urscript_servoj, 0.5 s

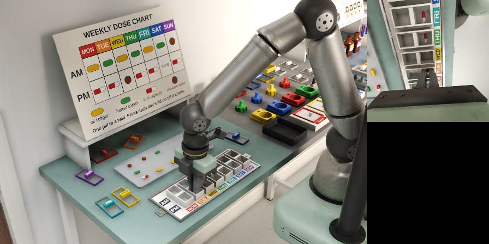R joints -49 17 10 117 -4 46 151, 271 365 874, 0 0 -100, -100 0 0, 7. Torso joints 420. Base. Camera -356 1006 1616, 62 -60 -51, -70 -72 -1
servoj([-0.8597, 0.3029, 0.1692, 2.0467, -0.0697, 0.7969, 2.6394])
rq_move(240)
set_torso([0.420])
set_base([0.000, 0.000, 0.0000])

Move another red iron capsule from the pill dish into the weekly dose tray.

rq_move(226)
